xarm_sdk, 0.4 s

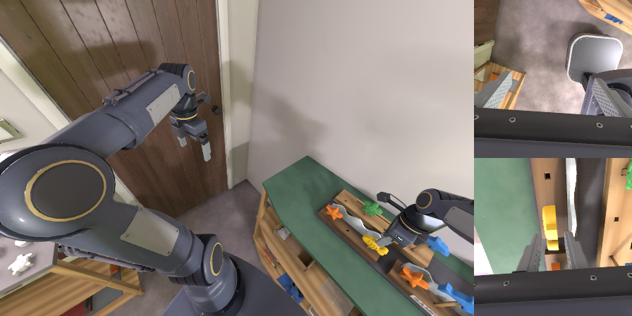R 490 -224 119, 1 0 -100, 96 -29 1, 31. L 269 411 334, 0 0 -100, 0 -100 0, 110. Base. Camera 37 51 688, 57 44 -70, 61 -79 0
right.set_servo_cartesian([489.6, -223.5, 119.1, 179.6, -0.1, 72.9])
right.set_gripper_position(236)
left.set_servo_cartesian([269.3, 411.4, 334.2, 179.9, 0.1, 0.0])
left.set_gripper_position(850)
base.move(0.0, 0.0, 0.0)

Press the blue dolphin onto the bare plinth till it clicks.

right.set_servo_cartesian([523.6, -274.2, 174.4, 179.8, 0.0, 72.9])
right.set_gripper_position(310)
left.set_servo_cartesian([269.7, 411.2, 334.1, 180.0, 0.0, 0.0])
base.move(0.1, 0.2, 0.0)
